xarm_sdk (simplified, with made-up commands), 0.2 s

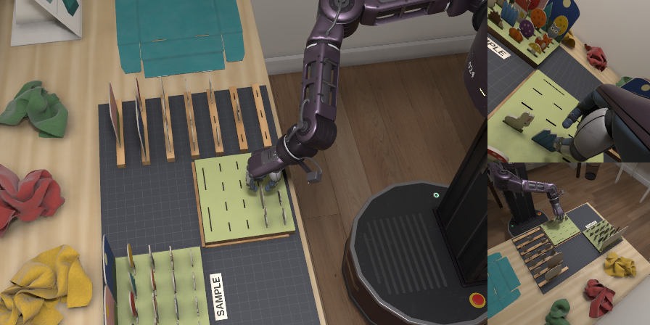R 579 71 83, 4 1 -100, 99 -10 4, 7, tips 13 25 105, 13 53 105, 6 37 62, -8 33 55, -18 33 50. Base. Camera 727 744 1206, -9 -55 -83, -99 16 0
arm.set_servo_cartesian([579.2, 71.0, 83.1, 177.6, -1.1, 84.4])
arm.set_gripper_position(72)
arm.move_thumb(12.6, 25.4, 104.5)
arm.move_index(12.9, 52.7, 105.0)
arm.move_middle(5.6, 37.0, 62.3)
arm.move_ring(-7.9, 33.5, 55.3)
arm.move_little(-18.2, 32.9, 49.8)
base.move(0.0, 0.0, 0.0)

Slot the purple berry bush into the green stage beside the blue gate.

arm.set_servo_cartesian([589.3, 45.7, 101.5, 177.2, -0.6, 86.4])
arm.set_gripper_position(76)
arm.move_thumb(12.6, 25.0, 104.8)
arm.move_middle(5.5, 37.1, 61.9)
arm.move_ring(-8.0, 33.4, 55.3)
arm.move_little(-18.0, 32.6, 49.5)
base.move(0.1, -0.1, 0.0)
